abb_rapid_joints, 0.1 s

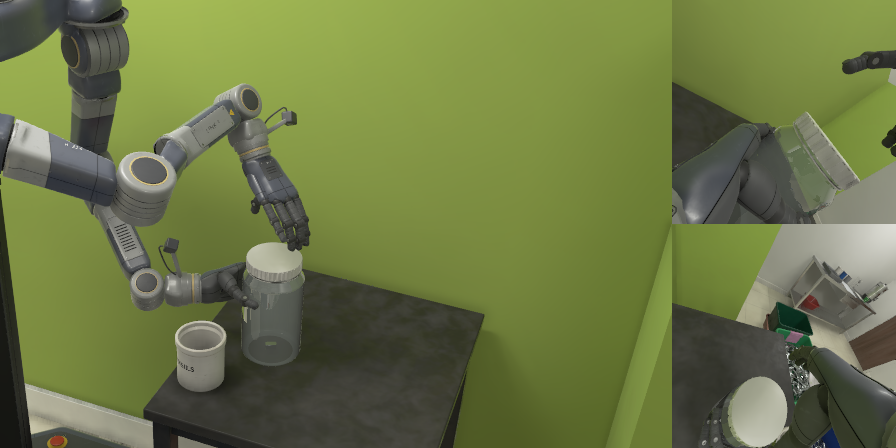R joints -27 74 -73 57 31 -106 104, 483 157 1027, 0 0 -100, 86 -50 0, 96, tips 15 -25 116, 21 118 116, 4 119 118, -13 119 114, -28 116 94. L joints -27 -8 -9 69 75 68 31, 472 153 885, 99 -17 0, -17 -99 0, 96, tips 15 10 122, 21 -113 119, 4 -113 120, -12 -114 118, -29 -109 99. Torso joints 671. Camera 1005 -1248 1934, -24 82 -51, 94 32 7
T_ROB_R: MoveAbsJ [-26.9,73.8,-73.0,57.1,31.3,-106.1,104.0], vmax, fine, tool0;
T_ROB_R: g_MoveTo 96.0;
T_ROB_R: Set_thumb [15.1,-24.8,115.9];
T_ROB_R: Set_index [20.9,118.5,116.3];
T_ROB_R: Set_middle [4.0,118.9,117.7];
T_ROB_R: Set_ring [-12.6,119.3,114.3];
T_ROB_R: Set_little [-28.3,115.7,93.7];
T_ROB_L: MoveAbsJ [-27.5,-7.5,-8.9,68.8,75.1,67.6,31.4], vmax, fine, tool0;
T_ROB_L: g_MoveTo 96.0;
T_ROB_L: Set_thumb [15.1,10.4,122.3];
T_ROB_L: Set_index [21.3,-113.3,119.0];
T_ROB_L: Set_middle [4.2,-113.3,120.1];
T_ROB_L: Set_ring [-12.0,-113.7,117.7];
T_ROB_L: Set_little [-28.6,-108.9,98.9];
Set_torso [670.6];

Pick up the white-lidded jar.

T_ROB_R: MoveAbsJ [-27.3,71.4,-73.6,55.9,29.9,-103.9,104.9], vmax, fine, tool0;
T_ROB_R: Set_thumb [15.1,-23.8,116.9];
T_ROB_R: Set_index [20.9,116.5,118.3];
T_ROB_R: Set_middle [3.9,116.9,119.7];
T_ROB_R: Set_ring [-12.6,117.7,115.9];
T_ROB_R: Set_little [-28.3,114.2,95.2];
T_ROB_L: MoveAbsJ [-27.4,-7.5,-8.8,68.6,75.1,67.5,31.6], vmax, fine, tool0;
T_ROB_L: g_MoveTo 93.5;
T_ROB_L: Set_thumb [12.9,-17.7,124.3];
T_ROB_L: Set_index [21.1,-92.4,125.0];
T_ROB_L: Set_middle [4.1,-102.4,122.0];
T_ROB_L: Set_ring [-12.1,-109.8,118.7];
T_ROB_L: Set_little [-27.6,-106.9,99.9];
